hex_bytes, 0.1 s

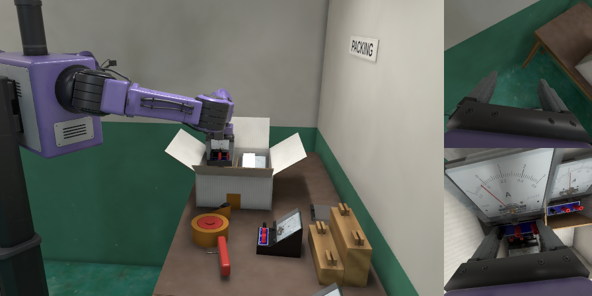R -5 473 1290, 0 100 3, 100 0 -9, 73. L -439 320 1574, 49 79 38, 62 0 -79, 82. Base. Camera 601, 0 32 95, 100 -1 0

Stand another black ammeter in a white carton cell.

7F37FE8D680080080055A80080080080080080021C800800800
